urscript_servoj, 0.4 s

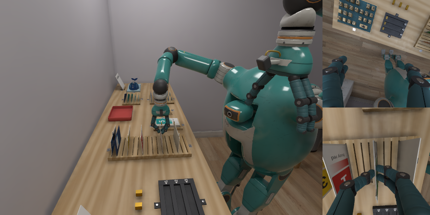R joints 110 66 -102 111 -80 68 78, 437 -193 104, -1 -1 -100, -97 26 1, 0, tips 0 -10 146, 12 7 147, -12 7 147. L joints 11 140 27 104 -36 94 -57, 328 292 407, 0 0 -100, 0 -100 0, 126, tips 0 75 145, 12 -74 147, -12 -74 147. Torso joints 466. Base. Camera 707 560 580, -31 -86 -40, -94 34 0
servoj([1.9141, 1.1534, -1.7725, 1.9454, -1.3876, 1.1894, 1.3672]) # right
rq_move(255) # right
set_thumb([0.000, -0.010, 0.146]) # right
set_index([0.012, 0.007, 0.147]) # right
set_middle([-0.012, 0.007, 0.147]) # right
servoj([0.1941, 2.4506, 0.4738, 1.8110, -0.6302, 1.6434, -0.9970]) # left
rq_move(0) # left
set_thumb([0.000, 0.075, 0.145]) # left
set_index([0.012, -0.074, 0.147]) # left
set_middle([-0.012, -0.074, 0.147]) # left
set_torso([0.466])
set_base([0.000, 0.000, 0.0000])

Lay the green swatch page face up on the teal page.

servoj([1.9468, 1.1736, -1.7486, 1.9481, -1.3491, 1.2316, 1.3533]) # right
set_thumb([0.000, 0.006, 0.137]) # right
set_index([0.012, -0.004, 0.141]) # right
set_middle([-0.012, -0.004, 0.141]) # right
set_base([0.000, 0.000, -0.0001])
